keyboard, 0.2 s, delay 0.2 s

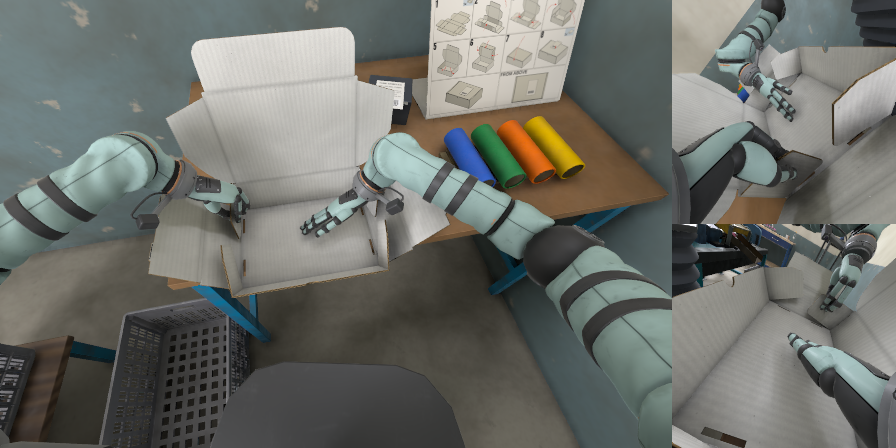R 15 532 301, 7 95 -30, -99 10 5, 25, tips 47 87 62, 23 120 81, 4 129 86. L -205 478 313, 0 100 1, -96 1 -28, 0, tips 11 -35 105, 18 -43 106, 4 -45 104. Base. Head 2 50. Camera 1335, 0 85 53, 100 0 0

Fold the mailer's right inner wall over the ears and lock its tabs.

R> x15 middle 0 1 -1 L> f5 s1
